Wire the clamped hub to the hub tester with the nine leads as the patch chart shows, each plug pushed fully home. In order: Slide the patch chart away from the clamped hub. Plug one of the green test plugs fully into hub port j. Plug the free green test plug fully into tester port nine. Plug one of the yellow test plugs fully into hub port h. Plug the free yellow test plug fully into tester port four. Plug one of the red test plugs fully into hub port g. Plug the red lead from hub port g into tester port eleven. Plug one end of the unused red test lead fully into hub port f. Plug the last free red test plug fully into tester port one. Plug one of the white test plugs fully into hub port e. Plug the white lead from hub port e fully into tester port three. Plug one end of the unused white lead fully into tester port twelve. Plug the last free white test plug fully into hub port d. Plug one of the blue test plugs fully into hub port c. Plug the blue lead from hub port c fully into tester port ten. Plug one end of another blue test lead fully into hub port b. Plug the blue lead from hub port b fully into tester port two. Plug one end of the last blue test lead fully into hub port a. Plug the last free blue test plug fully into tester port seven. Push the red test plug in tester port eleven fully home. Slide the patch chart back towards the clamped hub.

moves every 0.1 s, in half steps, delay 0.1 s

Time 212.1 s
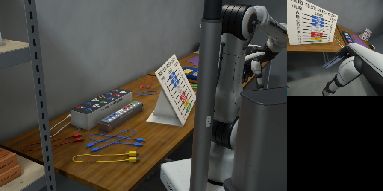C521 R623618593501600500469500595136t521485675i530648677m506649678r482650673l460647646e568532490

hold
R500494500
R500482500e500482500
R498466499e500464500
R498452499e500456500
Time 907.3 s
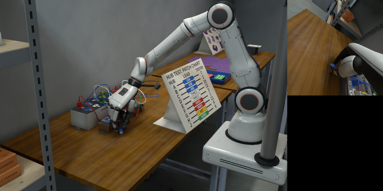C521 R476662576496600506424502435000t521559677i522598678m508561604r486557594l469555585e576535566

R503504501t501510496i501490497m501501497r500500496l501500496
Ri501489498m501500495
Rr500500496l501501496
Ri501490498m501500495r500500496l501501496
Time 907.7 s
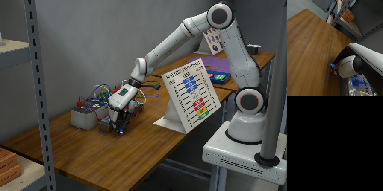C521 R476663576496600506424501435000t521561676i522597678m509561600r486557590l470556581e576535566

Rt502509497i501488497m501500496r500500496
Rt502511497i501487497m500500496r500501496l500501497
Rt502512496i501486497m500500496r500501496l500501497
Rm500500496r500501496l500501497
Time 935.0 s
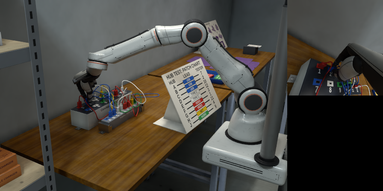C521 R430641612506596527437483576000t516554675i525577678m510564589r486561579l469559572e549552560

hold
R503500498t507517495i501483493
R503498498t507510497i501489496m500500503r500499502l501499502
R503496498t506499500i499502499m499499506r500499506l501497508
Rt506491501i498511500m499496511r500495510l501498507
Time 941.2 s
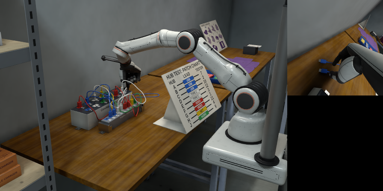C521 R473658690499600496526504596011t521543677i526588678m505562606r486557594l470555585e550568597

R476520504504490499500
R489518502m498499500
R501510502i500502500
Ri501502500
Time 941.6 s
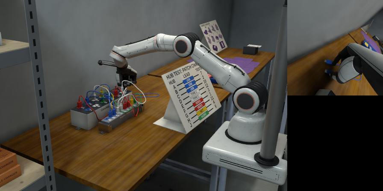C521 R470662690500600498522502598010t521543677i527588678m504562606r486557594l470555585e548572598

Ri501502500m498500499
hold
Ri500502500m498500500
Ri501502500m498499500
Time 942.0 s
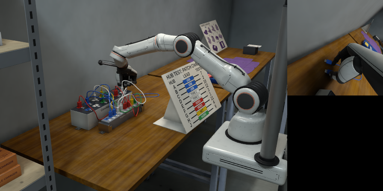C521 R470662690499600498522502598011t521543677i529588678m502562606r486557594l470555585e548572598

R503504498
R504502495
R504502492
R503504491
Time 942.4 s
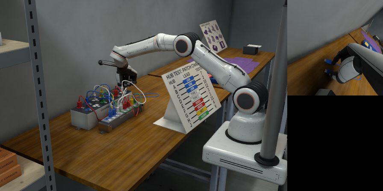C521 R470662690499600498522502597010t522544676i530589678m501562606r486557594l470555585e548571598

R502504489
R504504488t500498500i499500500
R503504491i498500501
R503504493
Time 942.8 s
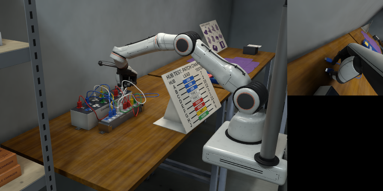C521 R470663688499600498522502598011t522543676i530590678m501561606r486557594l470555585e549570597

Rt500498501i499500500
Rt500499501m499501500
Rr499500500
Rt500501500
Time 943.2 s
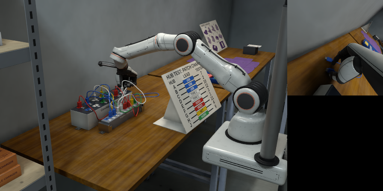C521 R470663688499600498522502598013t521541677i530590678m501561606r486557594l470555585e549570597

Ri502499500m501500500
Ri506496500m502500500
Ri504496500m503500500r501500500
Ri501497500m503500500
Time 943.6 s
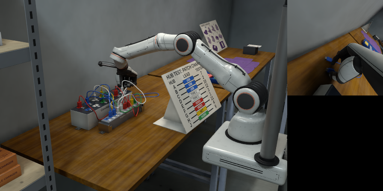C521 R470663688499600498522502597011t521541677i535587678m503561605r485557594l470555585e549570597

Ri500496500m503500500
Ri500496499
Rt500501500i499495499m502500500
Ri499495499
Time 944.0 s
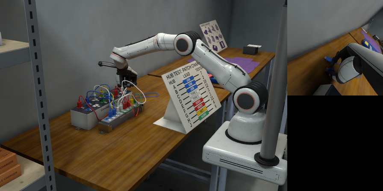C521 R470663688499600498522502597009t521542677i534582677m507561605r486557594l470555585e549570597

Ri499495499
Ri498495499
Ri498494498m501501500
Ri498494498
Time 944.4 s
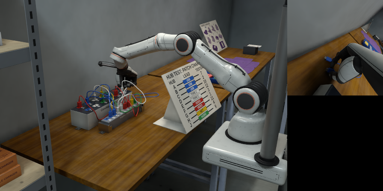C521 R470663688499600498522502597006t521542677i532575676m508562605r486557594l470555585e549570597

Ri498495498m501500500
hold
R502502499498500501500i499497499
R502504499494500502500i498497499
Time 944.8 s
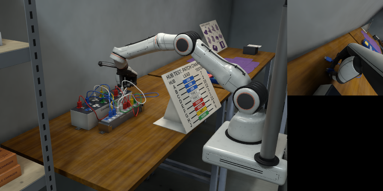C521 R470663687499600497522503597004t521541677i530571674m509562605r486557594l470555585e549570597

R502504499491500501500i499496499
R502504499489500502500i499497499
R504504499492500503500
R504502499i500501500
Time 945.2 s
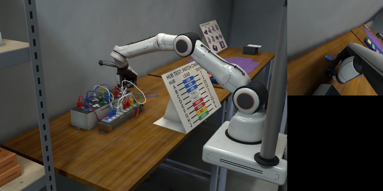C521 R470664687498600491522510597003t521540677i529568674m509562605r486557594l470555585e549571599

R502502496498500501500i500503501
Ri500505502
Ri501505502
Ri501503501
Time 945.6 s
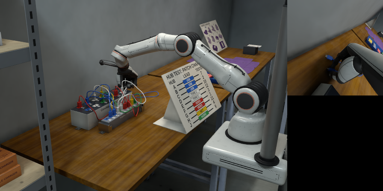C521 R470664687497599490522511597003t521542677i529571675m509562605r486557594l470555585e549571599

Ri501502500
Ri501500500
R502502499i500499499
Ri499497499
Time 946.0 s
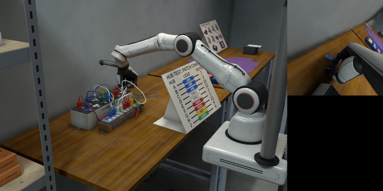C521 R470664687497599490522511597003t521542677i530572675m509562605r486557594l470555585e549571599

Rt500509500i492507504
R502500499i493508504
Rt501507498i495509502r500500499l500500499
R503502498t502509496i499500498m500500496r500500496l500501497
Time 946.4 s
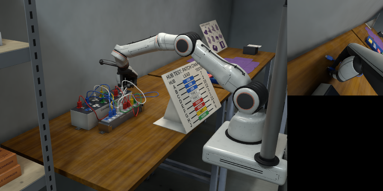C521 R470664687497599490522510597000t520546678i524575676m509562605r486557594l470555585e549571599

R503496498t502513495i501493496l501500496
R503484498i501491497m500500495r500500496l501501496
R502478499t501510497i502490496m500500495r500500496l501501496
Rr500500496
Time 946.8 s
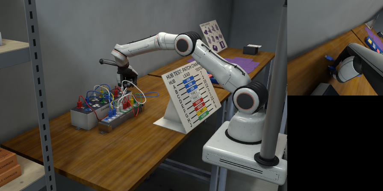C521 R470662686498599490522510597000t521549676i524575675m509562600r486557589l470556580e550570598

Rt500511497i502490496m500500496r500501496l501501497
R502498499m500500496r500501496l500501497
Rm500500496r500501496l500501497
Rm500500496r499501496l500501497
